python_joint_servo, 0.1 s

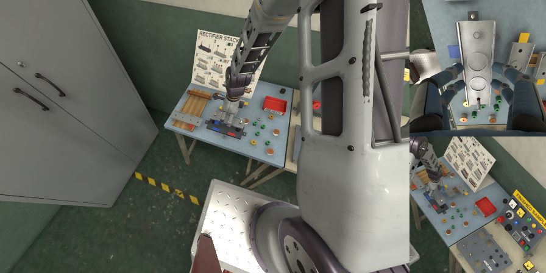R joints -28 46 114 0 20 31, 638 232 908, 0 0 -100, 100 -6 0, 50, tips 18 -33 146, 18 33 146, -18 33 146, -18 -33 146. Torso joints 548. Camera 186 210 1502, 46 15 -88, 31 -95 0
arm.servo_j([-0.482, 0.795, 1.989, -0.002, 0.355, 0.540])
arm.gripper.move(0.050)
arm.move_thumb(0.018, -0.033, 0.146)
arm.move_index(0.018, 0.033, 0.146)
arm.move_middle(-0.018, 0.033, 0.146)
arm.move_ring(-0.018, -0.033, 0.146)
torso.move(0.548)

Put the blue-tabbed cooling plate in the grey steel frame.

arm.servo_j([-0.483, 0.852, 1.976, -0.003, 0.310, 0.541])
arm.gripper.move(0.035)
arm.move_thumb(0.018, -0.011, 0.140)
arm.move_index(0.018, 0.001, 0.136)
arm.move_middle(-0.018, 0.000, 0.135)
arm.move_ring(-0.018, -0.001, 0.135)
